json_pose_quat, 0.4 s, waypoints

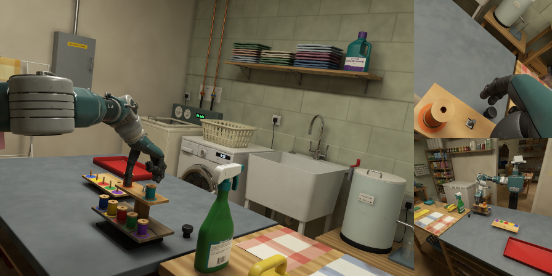R 556 -287 163, 1 -1 -100, 100 0 1, 82, tips 15 -2 124, 23 95 125, 6 95 125, -10 40 66, -22 39 60. Base. Camera -45 -1072 454, 72 68 -15, 69 -71 15
{"arm": {"position": [0.556, -0.287, 0.163], "rotation": [0.008, 0.708, 0.706, -0.002], "gripper": 0.082, "thumb": [0.015, -0.002, 0.124], "index": [0.023, 0.095, 0.125], "middle": [0.006, 0.095, 0.125], "ring": [-0.010, 0.040, 0.066], "little": [-0.022, 0.039, 0.060]}, "base": [0.000, 0.000, 0.000]}

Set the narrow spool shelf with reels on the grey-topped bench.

{"arm": {"position": [0.555, -0.286, 0.128], "rotation": [0.007, 0.711, 0.703, -0.002], "gripper": 0.081, "thumb": [0.015, -0.001, 0.124], "little": [-0.021, 0.039, 0.060]}}
